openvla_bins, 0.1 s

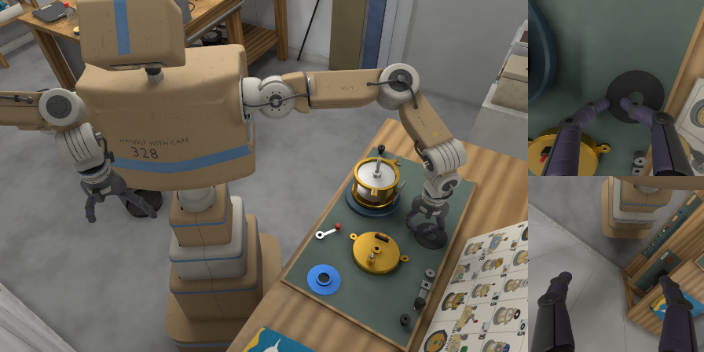R -337 95 921, 8 67 74, 100 -7 -5, 126, tips 0 -74 146, 0 74 147. L 456 157 1125, 8 67 74, 92 24 -32, 15, tips 0 14 145, 0 -17 146. Base. Camera 999, -8 -67 -74

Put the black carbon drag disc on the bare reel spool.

128 128 128 128 128 128 255 128 128 128 128 128 128 128 126 126 128 128 128 0 128 128 128 128 128 128 128 128 128
